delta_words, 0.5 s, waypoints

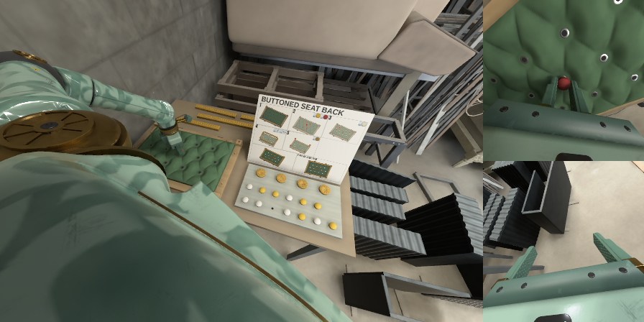R 398 826 -380, 71 68 22, 10 20 -97, 110. L -282 569 471, 0 100 0, 49 0 -87, 23. Base. Head 43 54. Camera 1482, 0 81 58, 100 0 0

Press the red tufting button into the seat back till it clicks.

R right 0 L down 6 tipaway 0 open 15 B500500500
